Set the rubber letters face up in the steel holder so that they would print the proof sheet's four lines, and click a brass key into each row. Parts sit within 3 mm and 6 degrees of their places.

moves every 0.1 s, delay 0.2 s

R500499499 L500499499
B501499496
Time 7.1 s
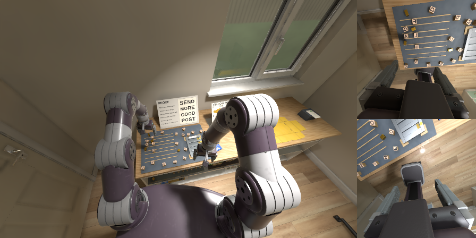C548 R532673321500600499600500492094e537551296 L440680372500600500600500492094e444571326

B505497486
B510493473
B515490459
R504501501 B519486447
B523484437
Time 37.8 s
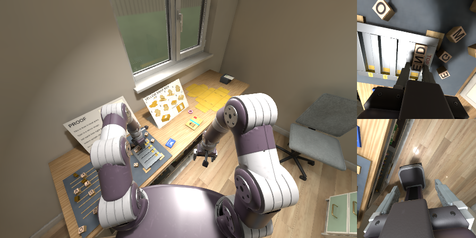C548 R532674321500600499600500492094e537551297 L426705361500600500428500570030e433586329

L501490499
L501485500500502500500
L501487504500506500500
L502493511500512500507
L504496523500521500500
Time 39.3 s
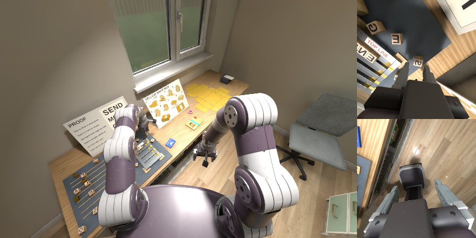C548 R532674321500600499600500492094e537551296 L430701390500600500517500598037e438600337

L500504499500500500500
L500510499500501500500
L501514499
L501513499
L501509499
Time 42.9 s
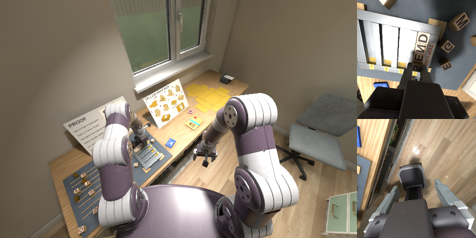C548 R532674321500600499600500492094e537551297 L430704365500600500429500570023e436587330

L500503498
L500501498500500501500
hold
hold
L500499499500500500500
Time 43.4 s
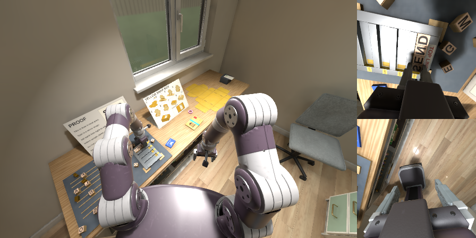C548 R532674321500600499600500492094e536552297 L429705365500600500429500570023e436588330

hold
hold
hold
L500499499500500500510
L500499499500500500507
hold
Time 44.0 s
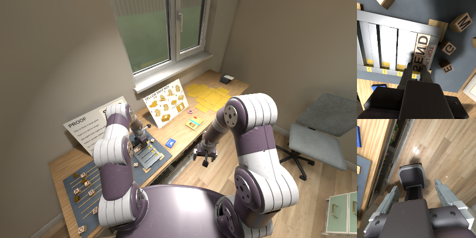C548 R532674321500600499600500492094e537551297 L429705365500600500429500570023e436588330

hold
hold
L501493499
L501485499
L498484501500496500500
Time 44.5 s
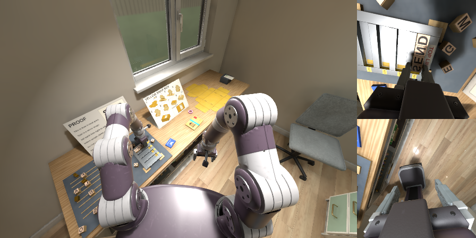C548 R532674321500600499600500492094e537551297 L429705364500600500429500570030e436587330

L493490504500490500507
L485496511500479500500
L477498518500468500500
L471499523500461501500
L470499523500460501500
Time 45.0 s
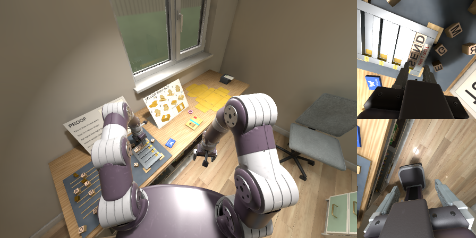C548 R532674321500600499600500492094e537552297 L423700369500600500412500547037e433586330

L476500518500467501500
L485501511500478500500
L493501505501488500500
L498500502
hold
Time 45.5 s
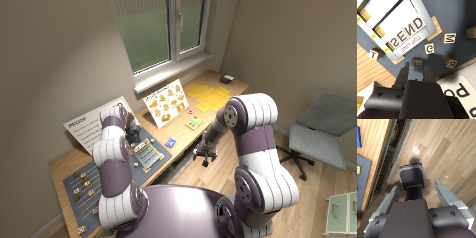C548 R533674321500600499600500492094e537551296 L413701377501600500400501498037e428593332

hold
L501504499500501501500
L501510500500502501500
L501514500
L500513499
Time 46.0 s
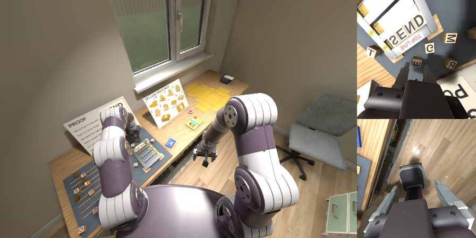C548 R532674321500600499600500492094e537551297 L413704378500600500400500499037e428595332

L500509499
L501504499500500500474
L501500499
hold
hold
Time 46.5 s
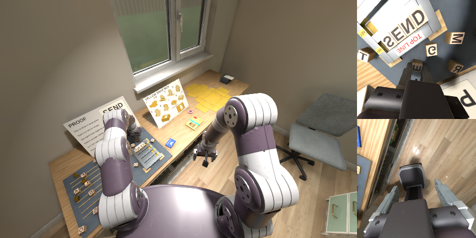C548 R532674321500600499600500492094e537551297 L413708378500600500400500499024e427599333

L501497499
L501486499
L501475498500501500500
L504471491500506500500
L508474482500512500500
L515483465500524500500
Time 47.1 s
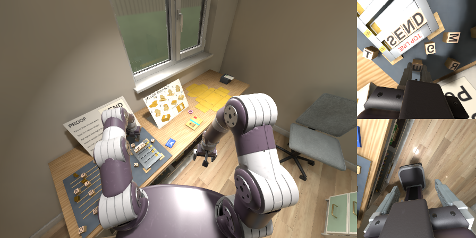C548 R532674321500600499600500492094e537551296 L413701377499600500400499501023e428592331

L521492450499534499500
L525498442499539499500
L525500444499539500500
L519502457499530500500
L512505472499519499500
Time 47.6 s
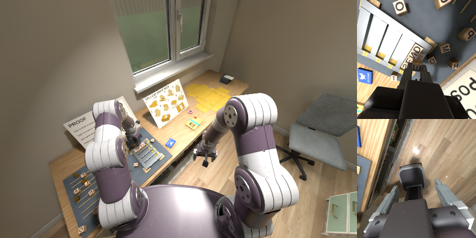C548 R532674321500600499600500492094e537552297 L422696356499600501414499551023e432576323

L506511486499509499500
L502515495
L500510499
L500503499
hold
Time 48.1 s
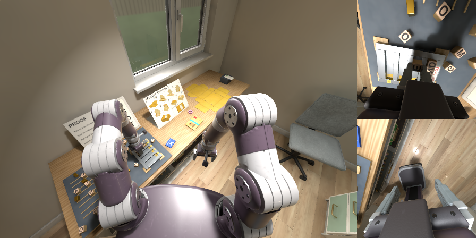C548 R532674321500600499600500492094e537552297 L426701346500600499429501570023e433578323

hold
hold
L500501500
L500503500
L499505499
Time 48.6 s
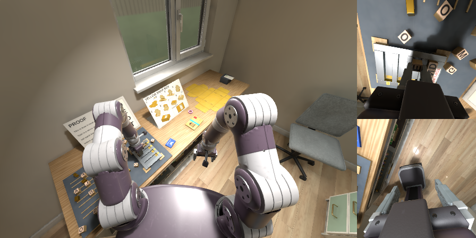C548 R532674321500600499600500492094e537552297 L426701346500600500429500570023e433579323

L499505498501500500500
L499505498
L501499499500500500500
hold
hold
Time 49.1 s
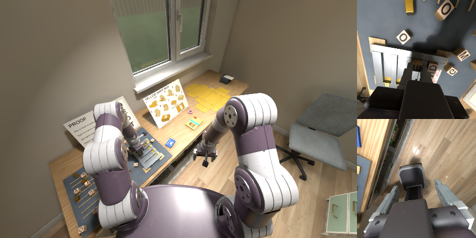C548 R532674321500600499600500492094e536552297 L426704346500600500429500570023e432580324

hold
hold
L500499499
L500498499
L501496500
L501495500
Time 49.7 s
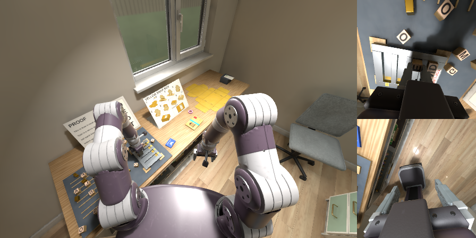C548 R532674321500600499600500492094e537552297 L426703346500600500429500570023e432579323

hold
hold
hold
L500500499
L500501498
L500503498
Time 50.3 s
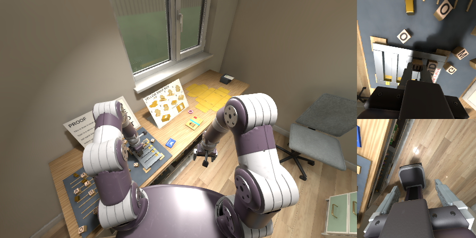C548 R532674321500600499600500492094e537552297 L426702346500600500429500570023e433579323

L500504498
L500505498
L499505498
L499505498
L500504498
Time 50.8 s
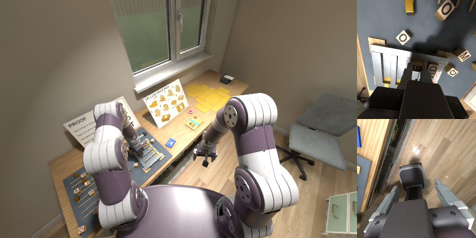C548 R532674321500600499600500492094e537552297 L426704346500600500429500570023e432581324

L500503498
hold
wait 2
L500499499
hold
hold
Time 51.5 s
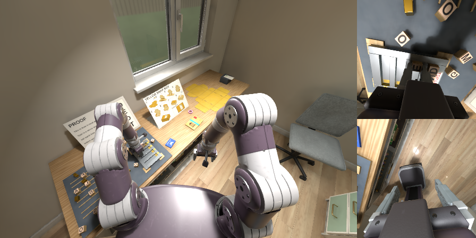C548 R532674321500600499600500492094e536552297 L425705346500600500429500570023e432582324

hold
L500499499500500500510
L500499499500500500507
hold
hold
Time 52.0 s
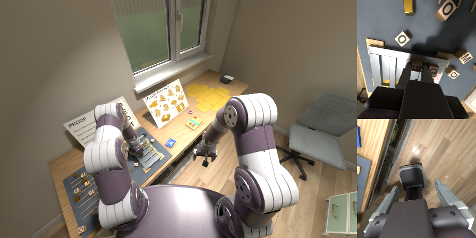C548 R532674321500600499600500492094e537552297 L425705346500600500429500570033e432582324

L501496499
L501488499
L498484500500502500500
L492487504500506500500
L483492512500512500507
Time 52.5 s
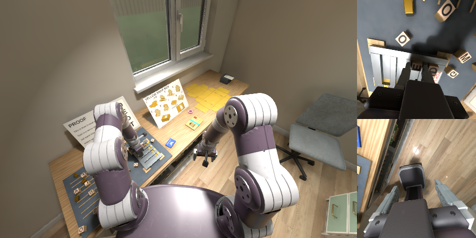C548 R532674321500600499600500492094e537552297 L425702346500600500429500570030e432579323

L469495522500521500500
L457497530500529500500
L447498537500536500500
L444499539501538500500
L447501536501536500500
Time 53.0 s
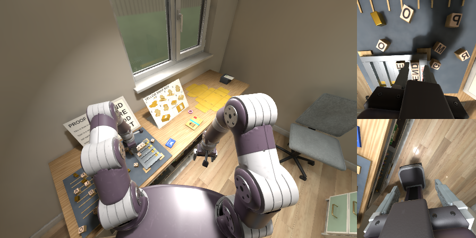C548 R532674321500600499600500492094e537552297 L410699356500600500458500591037e422583324

L456502530501530501500
L470503520501521501500
L484503511501512501500
L494501505
hold
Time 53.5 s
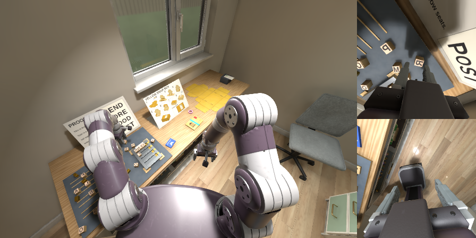C548 R533674321500600499600500492094e537551296 L388701371501600500509500600037e413597326

hold
L501499499500500500500
hold
hold
L501504499
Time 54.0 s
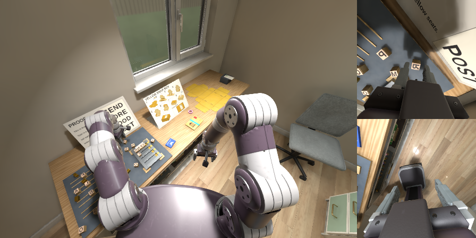C548 R533674321500600499600500492094e537551297 L387701372500600500511500599037e413598327

L502510498500501500500
L502514498
L501514499
L500509499
L501503499500500500474
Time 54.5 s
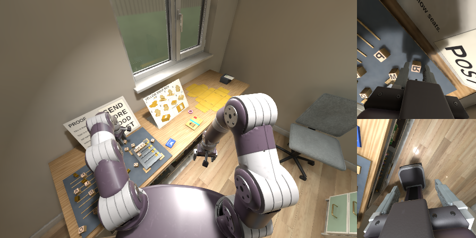C548 R533674321500600499600500492094e537551297 L387706372500600500512500599037e412602328

L501499499
hold
hold
L500497499
L501486499
L501475499
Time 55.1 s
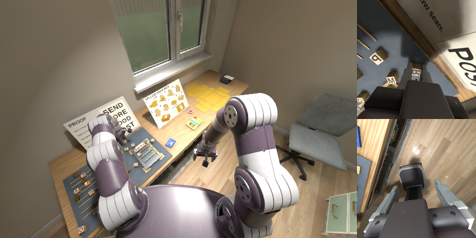C548 R533674321500600499600500492094e537551297 L387708372500600500512500599023e412603328

L505471497500505500500
L509474494500512500500
L516483491500523500500
L523491488500533500500
L529496484500542500500
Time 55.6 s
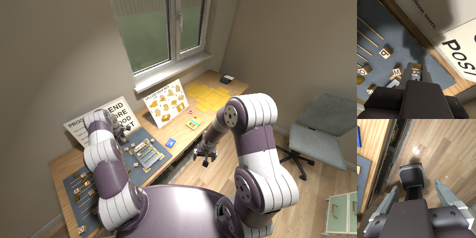C548 R533674321500600499600500492094e537552297 L389696371500600501524499597023e415591326

L533496482500548500500
L534497481500550499500
L534498481499551499500
L534499481499551500500
L534499482500551500500
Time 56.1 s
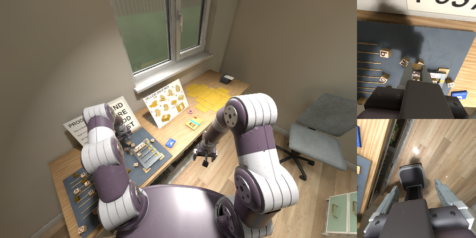C548 R532674321500600499600500492094e537552297 L405695363500600501587499549023e423581324

L535500481500551499500
L534501481500550499500
L531501483500546499500
L526502486500539500500
L519502489499528500500
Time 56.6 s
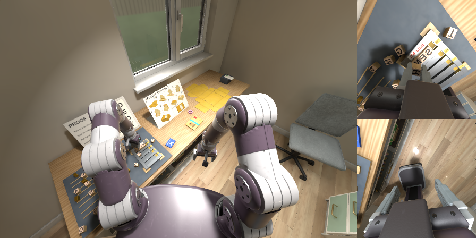C548 R532674321500600499600500492094e537552297 L424696353500600500589500454023e433576322

L512504493499518500500
L506509496500509499500
L502514498
L500510500
hold
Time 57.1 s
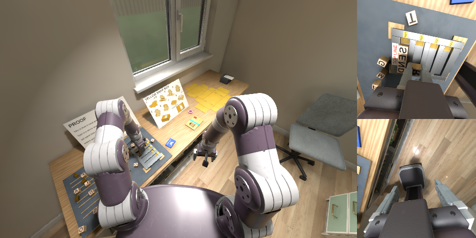C548 R532674321500600499600500492094e537552297 L430699350501600500571499429023e435578324

L500499499
hold
hold
L500501499
L500504499
